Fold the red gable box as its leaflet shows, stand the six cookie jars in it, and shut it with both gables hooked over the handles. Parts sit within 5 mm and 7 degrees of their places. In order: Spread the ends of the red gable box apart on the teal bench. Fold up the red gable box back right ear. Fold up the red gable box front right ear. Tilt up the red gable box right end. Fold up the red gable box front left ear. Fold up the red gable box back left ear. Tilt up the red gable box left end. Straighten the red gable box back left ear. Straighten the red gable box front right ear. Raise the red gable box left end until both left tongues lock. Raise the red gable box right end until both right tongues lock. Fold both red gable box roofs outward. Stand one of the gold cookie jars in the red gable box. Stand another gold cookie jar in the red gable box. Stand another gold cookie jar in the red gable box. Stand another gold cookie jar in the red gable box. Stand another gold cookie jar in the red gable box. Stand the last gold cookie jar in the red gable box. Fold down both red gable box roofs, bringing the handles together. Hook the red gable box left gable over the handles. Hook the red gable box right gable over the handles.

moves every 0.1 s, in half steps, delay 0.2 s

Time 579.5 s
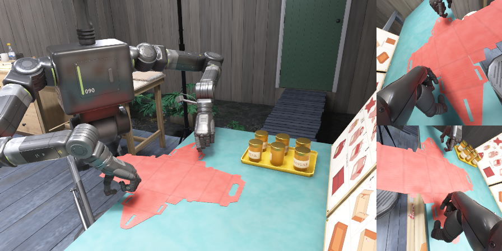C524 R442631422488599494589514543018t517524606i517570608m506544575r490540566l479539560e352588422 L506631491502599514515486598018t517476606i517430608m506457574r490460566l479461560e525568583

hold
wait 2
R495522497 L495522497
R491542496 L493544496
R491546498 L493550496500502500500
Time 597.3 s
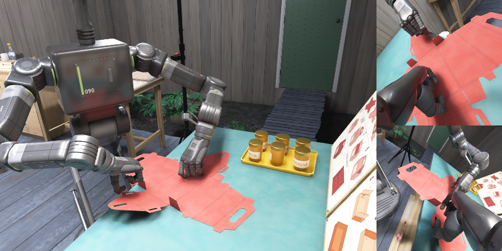C524 R448628426508599507569489572016t516526607i517570608m506544575r490540566l479539560e357591423 L497638456508599508568489573018t517476606i517429607m506457574r490460566l479461560e523588544

hold
Rt500499500
hold
R515494502495500506500 L500506506i497487505
R539482505485500515500e548470486 L501480512504500499500
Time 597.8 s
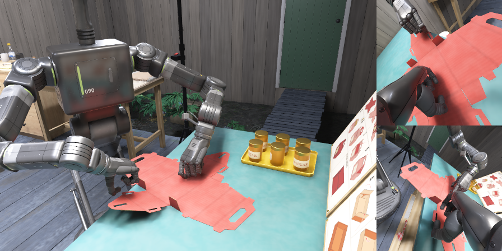C524 R445627424508599507569489572018t517524606i517570608m506544575r490540566l479539560e355590423 L497638456508599508568489573019t517476606i517429608m506457574r490460566l479461560e523588544

R566474512478500523500 L499462527499500502500i497488505
R582474518474500524500 L493458548492500509500i498495502e517474560
R589492528479500521500 L486466567485502515500i501509497
R593514534 L480480576482502518500i502512495
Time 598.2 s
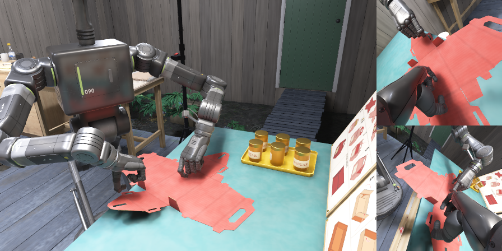C524 R451625424500600500569500572018t517524606i517570608m506544575r490540566l479539560e363586421 L497635458508599508568489573024t517476606i515417613m506457574r490460566l479461560e524587546

R580546531495500504500 L481498572482502518500i502510495
R556574519 L482516561484502515500
R526578509 L487524541489502512500
R507562502 L492520521
